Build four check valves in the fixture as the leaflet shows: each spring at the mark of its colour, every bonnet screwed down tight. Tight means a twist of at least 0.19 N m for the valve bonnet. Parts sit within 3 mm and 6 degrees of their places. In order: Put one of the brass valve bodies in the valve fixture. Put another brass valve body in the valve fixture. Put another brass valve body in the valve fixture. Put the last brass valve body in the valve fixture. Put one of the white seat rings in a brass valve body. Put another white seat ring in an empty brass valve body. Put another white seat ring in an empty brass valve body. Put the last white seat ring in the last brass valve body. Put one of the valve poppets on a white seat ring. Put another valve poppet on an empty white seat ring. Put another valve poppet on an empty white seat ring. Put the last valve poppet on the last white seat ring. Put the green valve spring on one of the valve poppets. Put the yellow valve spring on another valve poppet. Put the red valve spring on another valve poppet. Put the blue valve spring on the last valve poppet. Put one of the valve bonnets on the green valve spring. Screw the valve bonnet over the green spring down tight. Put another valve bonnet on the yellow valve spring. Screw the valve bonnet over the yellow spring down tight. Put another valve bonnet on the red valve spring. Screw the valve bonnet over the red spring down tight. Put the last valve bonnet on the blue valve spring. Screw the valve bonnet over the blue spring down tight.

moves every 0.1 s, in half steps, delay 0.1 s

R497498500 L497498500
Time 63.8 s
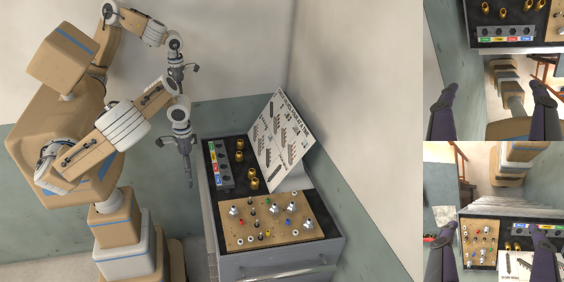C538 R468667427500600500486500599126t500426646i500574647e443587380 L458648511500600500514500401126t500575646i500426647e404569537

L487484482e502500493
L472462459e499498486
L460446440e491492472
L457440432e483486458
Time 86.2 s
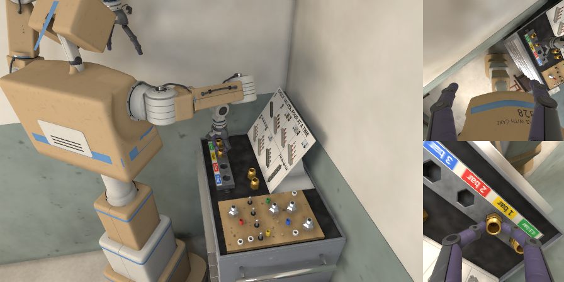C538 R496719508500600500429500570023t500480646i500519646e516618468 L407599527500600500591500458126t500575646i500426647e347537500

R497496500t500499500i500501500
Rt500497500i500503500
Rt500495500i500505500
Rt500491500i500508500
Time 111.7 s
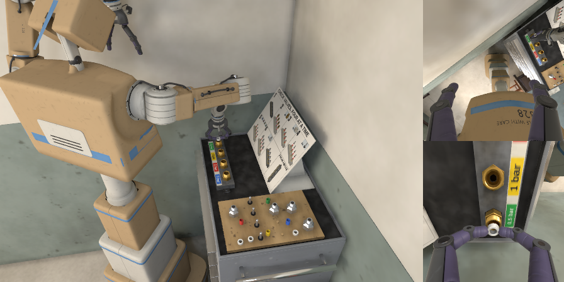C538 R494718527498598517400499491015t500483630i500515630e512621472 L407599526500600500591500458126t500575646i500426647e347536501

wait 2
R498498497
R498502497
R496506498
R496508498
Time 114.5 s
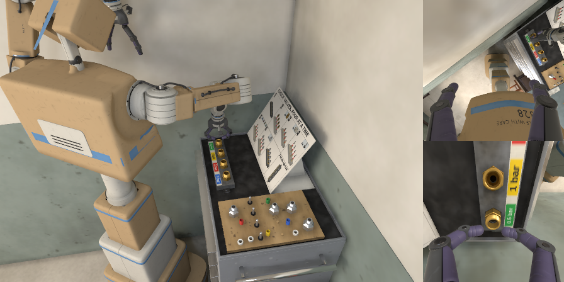C538 R494717527498598518400499491028t500476631i500521631e513621471 L407599526500600500591500458126t500575646i500426647e347536501

Rt500501499
Rt500505500i500495500
Rt500505500
Ri500495500
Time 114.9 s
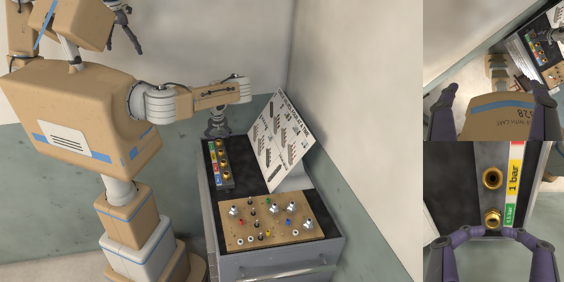C538 R494717527498598517400499491023t500479630i500519631e513620471 L407599527500600500591500458126t500575646i500426647e347536501

Rt500503500i500495500
Rt500503500i500495500
Rt500503500i500495500
Rt500504500i500495500
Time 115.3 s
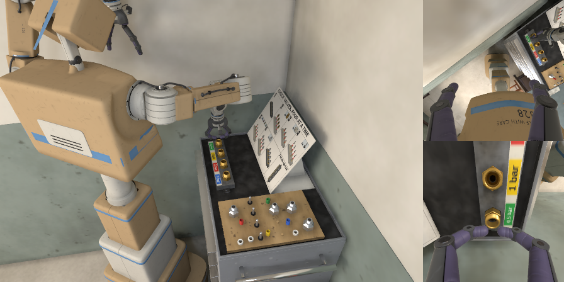C538 R494717527498598517400499491013t500484630i500513631e513620471 L407599526500600500591500458126t500575646i500426647e347536501

Rt500504500i500495500
Rt500504500i500495500
Rt500504500i500495500
Rt500504500i500495500
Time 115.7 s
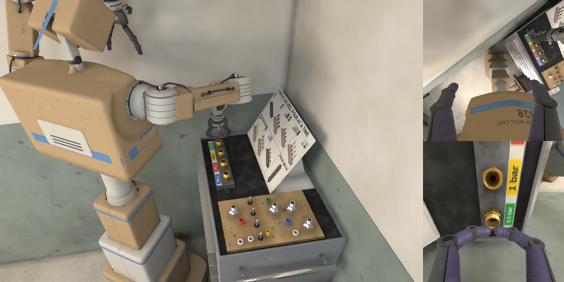C538 R494717527498598517400499491003t500488630i500508631e513620471 L407599526500600500591500458126t500575646i500426647e347536501

Rt500504500i500497500
Rt500505500
R493500498t500500499i500498499
R490504497t500502498i500495497
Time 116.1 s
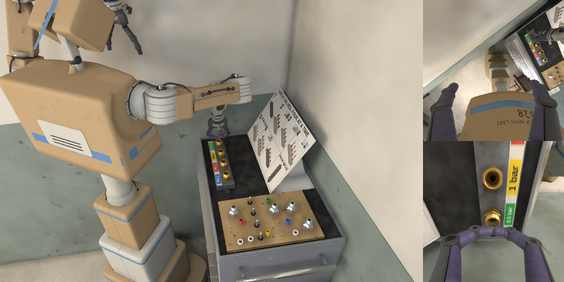C538 R494717527498598517400499491000t500492631i500506632e513620471 L407599526500600500591500458126t500575646i500426647e347536501

R490506497t500503497i500493496
R496506498
R496506498
R496506498
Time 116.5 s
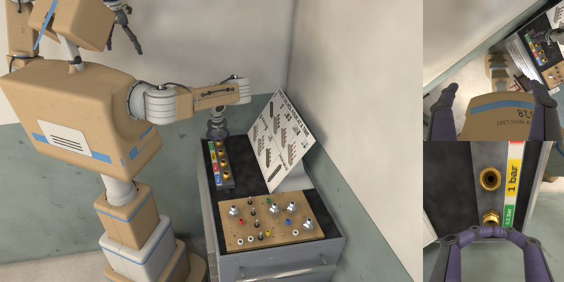C538 R493718527498598517400499491000t500492630i500504631e512621472 L407599526500600500591500458126t500575646i500426647e347536501

hold
Ri500495497
R497492500t500499499i500500498
R497486500t500492500i500510500
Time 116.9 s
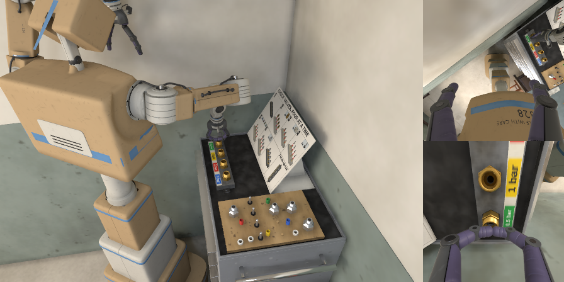C538 R493719527498598517400499491000t500492630i500504631e512622472 L407599526500600500591500458126t500575646i500426647e347536501

R496486498t500487500i500517500
Rt500488501i500516501
Rt500492500
R499496498t500497500
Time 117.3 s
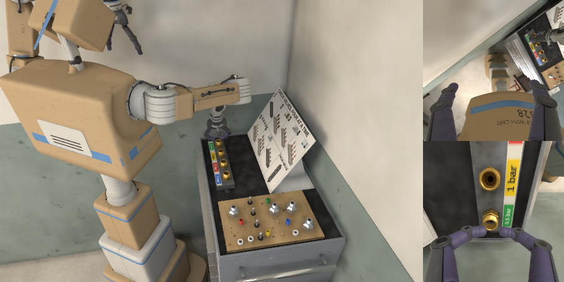C538 R493718527498598518400499491023t500479630i500519631e512621471 L407599526500600500591500458126t500575646i500426647e347536501

hold
hold
R498484484500502500500
R501474467498506501500
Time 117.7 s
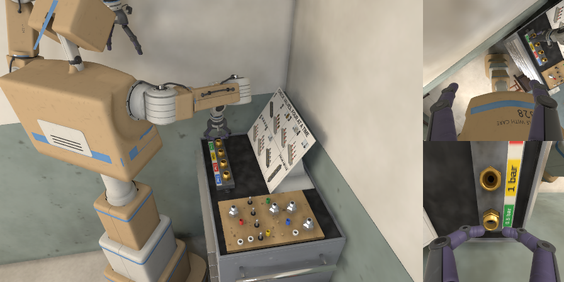C538 R493718527498598517400499491028t500477630i500522631e512621471 L407599527500600500591500458126t500575646i500426647e347536501

R505476436497512500500
R509482408497518500500
R509490388494522499500
R510492386494522499500e533492428
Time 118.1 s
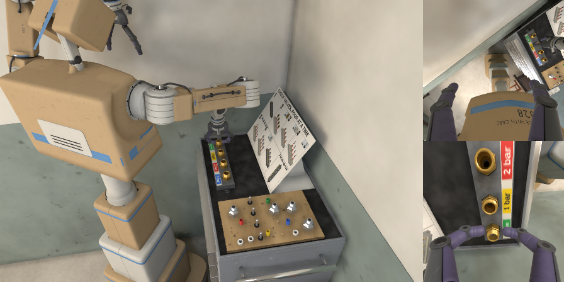C538 R495714512500599516400499501028t500478630i500522631e519619462 L407599526500600500591500458126t500575646i500426647e347536501

R511494384493522500500e532490422
R509496388494520502500e526492418
R510498383494522502500e522492412
R510498383496522501500
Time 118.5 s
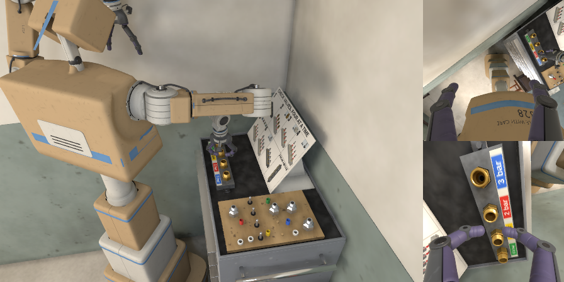C538 R498713489502599513401500517028t500478630i500522631e525618446 L407599526500600500591500458126t500575646i500426647e347536501

R511498384496522501500
R510498383494522502500
R510498386494522502500
R511500384494522502500
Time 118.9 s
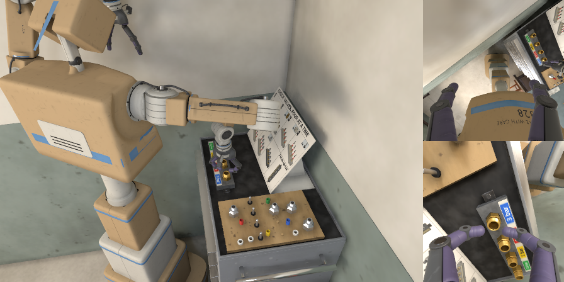C538 R501713464503600509405499532028t500478630i500522631e528616425 L407599526500600500591500458126t500575646i500426647e347537501

R511500387496520501500
R511500384496522501500
R510502386497522502500
R511504384495522504500
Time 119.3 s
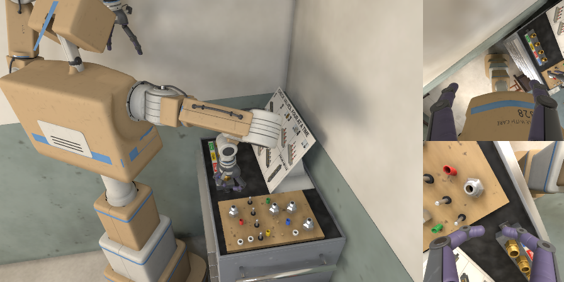C538 R503714444503600506411500545028t500478630i500522631e523611402 L407599526500600500591500458126t500575646i500426647e347537501

R511506384497520502500e447458412
R511506384496522501500e444466422
R511508387496522501500e444470435
R511512387497522502500
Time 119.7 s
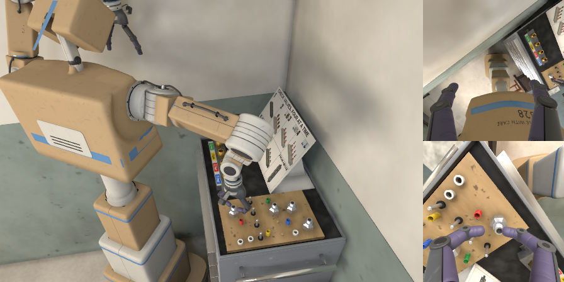C538 R507716417502600502420500560028t500478630i500522631e513602383 L407599526500600500591500458126t500575646i500426647e347536501

R510518396497520502500
R509522411498518501500
R505526434498510501500
R503526458
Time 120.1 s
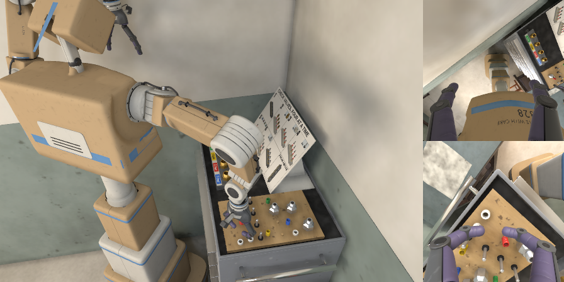C538 R509720397500600500429500570028t500478630i500522631e505598375 L407599526500600500591500458126t500575646i500426647e347537501

R500516480
R498504494
hold
hold
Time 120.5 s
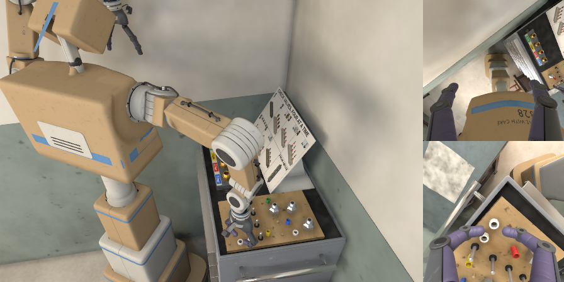C538 R510724393500600500429500570028t500478630i500522631e505600375 L407599526500600500591500458126t500575646i500426647e347537501

hold
R497498500
R498498501
hold
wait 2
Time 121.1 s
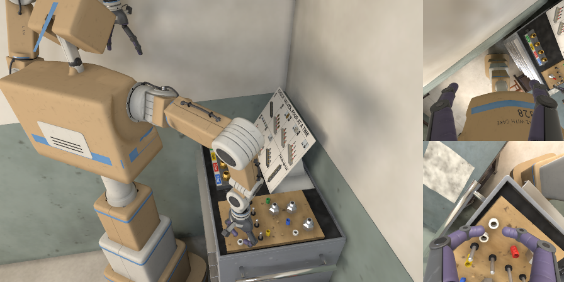C538 R510724394500600500429500570028t500478630i500522631e506600375 L407599526500600500591500458126t500575646i500426647e347537501

R497512500
R499526498
R508524497499500498500e545516547
R500520500e561506572
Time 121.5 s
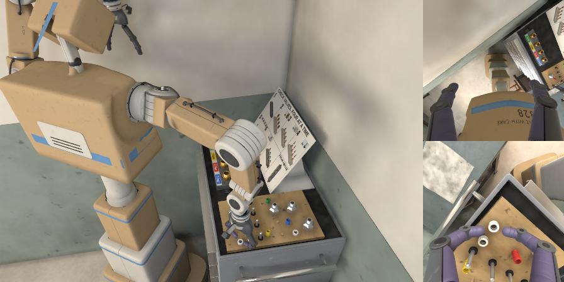C538 R510727393500600500429500570028t500478630i500522631e507602377 L407599526500600500591500458126t500575646i500426647e347537501

R491516504500500500500e551510565
R489510506e525512536
hold
hold
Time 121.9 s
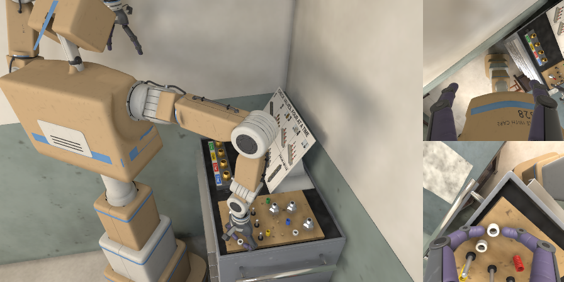C538 R510730394500600500429500570027t500478630i500521630e516604388 L407600527500600500591500458126t500575646i500426647e347536501

hold
Rt500505501i500496501
hold
hold
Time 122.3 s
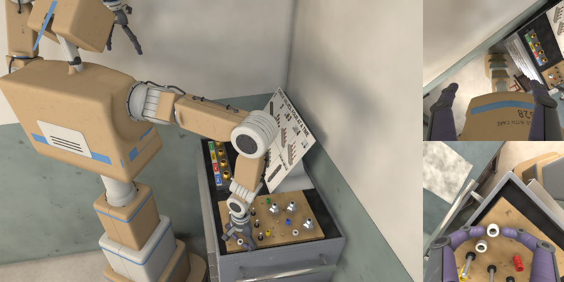C538 R510730394500600500429500570023t500480630i500520630e517604388 L407599526500600500591500458126t500575646i500426647e347537501

Rt500503500i500495500
Ri500495500
R499498498t500499500i500498500
R499496498t500499499i500498499
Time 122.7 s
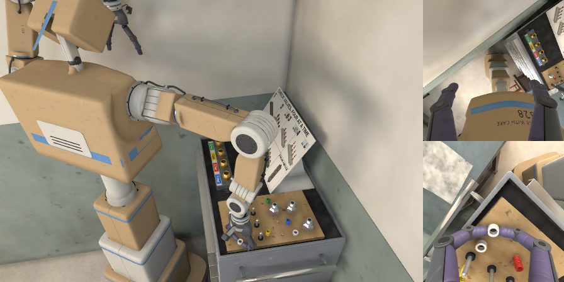C538 R510730394500600500429500570016t500483630i500516630e517604388 L407599526500600500591500458126t500575646i500426647e347537501

R499488498t500501499i500496498
R497480500e495480494
R496470498t500504499i500496498e495476496
R497466500i500496499e495470496
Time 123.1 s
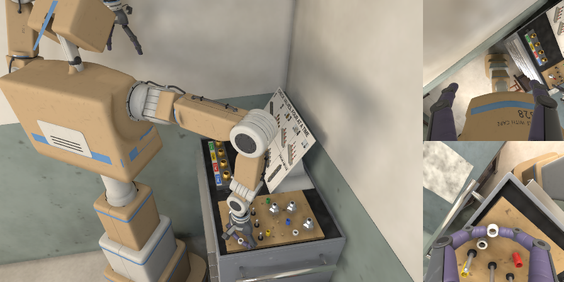C538 R510728394500600500429500570016t500482629i500515630e516602387 L407599526500600500591500458126t500575646i500426647e347536501

R497474500
hold
Ri500495498
Rt500503499
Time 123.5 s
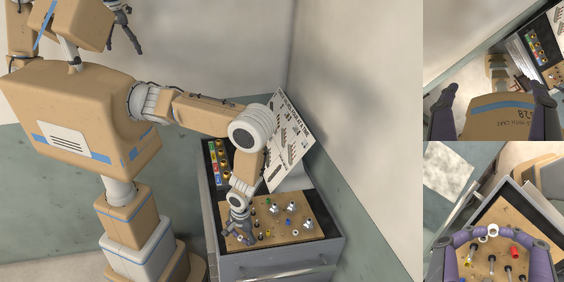C538 R510724394500600500429500570015t500483629i500515630e515598386 L407599526500600500591500458126t500575646i500426647e347536501

R498496501
R495482514
R493470530
R490468557
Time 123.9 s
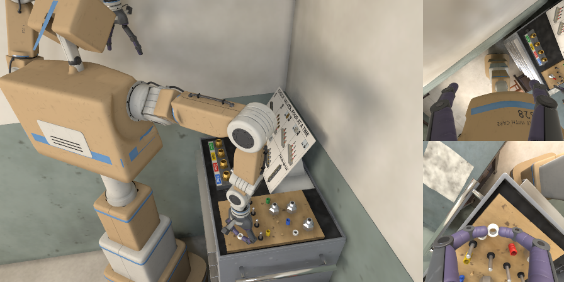C538 R510722396500600500429500570015t500483630i500515630e514597386 L407599526500600500591500458126t500575646i500426647e347536501

R488472581
R487476597
R488482604
R486488605
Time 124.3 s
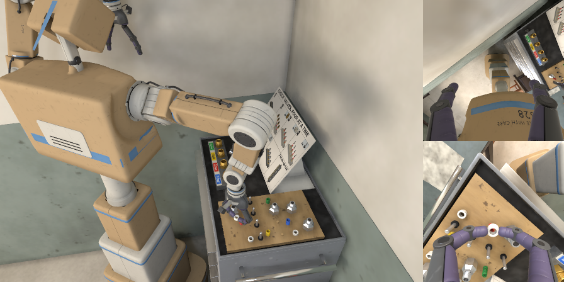C538 R508717413500600500429500570015t500483630i500515630e515596387 L407599526500600500591500458126t500575646i500426647e347536501

R484490606
R484490606
R486492605
R486494608
